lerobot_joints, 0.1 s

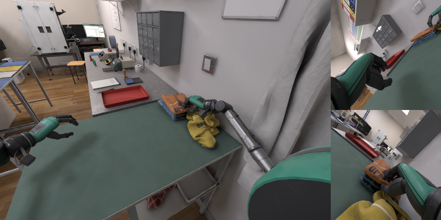R joints 12 39 13 86 67 -41 -33, 589 -453 965, 52 7 -85, 84 13 52, 8, tips 16 37 123, 21 60 125, 4 61 125, -12 58 121, -28 63 110. L joints 43 12 -8 57 90 -54 -77, 679 106 974, 43 -56 -71, -43 56 -71, 30, tips 15 -24 124, 21 -69 125, 4 -70 125, -12 -70 121, -27 -72 109. Torso joints 316. Base. Head -28 32. Camera 105 -42 1389, 72 -40 -57, -47 -88 3
{"right_j1.pos": 12.2, "right_j2.pos": 38.9, "right_j3.pos": 12.7, "right_j4.pos": 86.4, "right_j5.pos": 66.8, "right_j6.pos": -41.1, "right_j7.pos": -32.7, "right_grip.pos": 9, "right_thumb_x.pos": 16.0, "right_thumb_y.pos": 37.0, "right_thumb_z.pos": 123.1, "right_index_x.pos": 21.0, "right_index_y.pos": 59.9, "right_index_z.pos": 125.1, "right_middle_x.pos": 3.8, "right_middle_y.pos": 60.8, "right_middle_z.pos": 125.0, "right_ring_x.pos": -12.3, "right_ring_y.pos": 58.0, "right_ring_z.pos": 121.3, "right_little_x.pos": -27.9, "right_little_y.pos": 62.5, "right_little_z.pos": 109.5, "left_j1.pos": 42.9, "left_j2.pos": 11.6, "left_j3.pos": -7.8, "left_j4.pos": 56.8, "left_j5.pos": 89.6, "left_j6.pos": -53.9, "left_j7.pos": -77.1, "left_grip.pos": 31, "left_thumb_x.pos": 15.2, "left_thumb_y.pos": -24.5, "left_thumb_z.pos": 124.2, "left_index_x.pos": 20.9, "left_index_y.pos": -69.2, "left_index_z.pos": 124.9, "left_middle_x.pos": 4.0, "left_middle_y.pos": -69.7, "left_middle_z.pos": 125.0, "left_ring_x.pos": -12.4, "left_ring_y.pos": -69.8, "left_ring_z.pos": 121.4, "left_little_x.pos": -27.5, "left_little_y.pos": -71.5, "left_little_z.pos": 109.4, "t1.pos": 315.7, "forward.pos": 0.0, "left.pos": 0.0, "turn_left.pos": 0.0, "pan.pos": -28.1, "tilt.pos": 31.9}

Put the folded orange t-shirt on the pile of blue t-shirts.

{"right_j1.pos": 11.1, "right_j2.pos": 39.4, "right_j3.pos": 13.6, "right_j4.pos": 88.2, "right_j5.pos": 66.4, "right_j6.pos": -41.7, "right_j7.pos": -31.2, "right_grip.pos": 33, "right_thumb_x.pos": 15.0, "right_thumb_y.pos": 21.0, "right_thumb_z.pos": 124.1, "right_index_x.pos": 21.0, "right_index_y.pos": 71.9, "right_index_z.pos": 125.1, "right_middle_x.pos": 3.8, "right_middle_y.pos": 70.8, "right_middle_z.pos": 125.0, "right_ring_x.pos": -12.3, "right_ring_y.pos": 67.0, "right_ring_z.pos": 121.3, "right_little_x.pos": -26.9, "right_little_y.pos": 71.5, "right_little_z.pos": 109.5, "left_j1.pos": 42.9, "left_j2.pos": 11.5, "left_j3.pos": -7.8, "left_j4.pos": 56.7, "left_j5.pos": 89.6, "left_j6.pos": -53.9, "left_j7.pos": -77.1, "left_grip.pos": 31, "left_thumb_x.pos": 15.1, "left_thumb_y.pos": -24.6, "left_thumb_z.pos": 124.2, "left_index_x.pos": 20.9, "left_index_y.pos": -69.9, "left_index_z.pos": 125.0, "left_middle_x.pos": 3.8, "left_middle_y.pos": -70.2, "left_middle_z.pos": 125.2, "left_ring_x.pos": -12.4, "left_ring_y.pos": -70.2, "left_ring_z.pos": 121.2, "left_little_x.pos": -28.0, "left_little_y.pos": -71.4, "left_little_z.pos": 109.4, "t1.pos": 315.7, "forward.pos": 0.1, "left.pos": -0.1, "turn_left.pos": 0.0, "pan.pos": -28.0, "tilt.pos": 32.0}
